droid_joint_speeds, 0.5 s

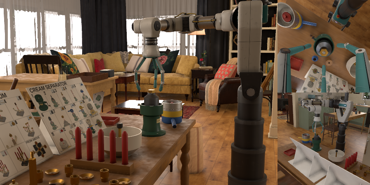R joints 90 42 -93 107 -91 87 160, 451 -102 225, 0 0 -100, 8 100 0, 105, tips 0 -58 199, 52 30 199, -51 30 199. Torso joints 412. Base. Camera 63 1535 457, 26 -95 -15, -96 -26 -1

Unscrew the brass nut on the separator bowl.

[-0.02, 0.00, 0.00, -0.01, -0.01, -0.01, -0.01, 0.66, 0.000, 0.043, 0.000, -0.034, -0.020, 0.000, 0.033, -0.021, 0.000, 0.000, 0.000, 0.000, 0.000]
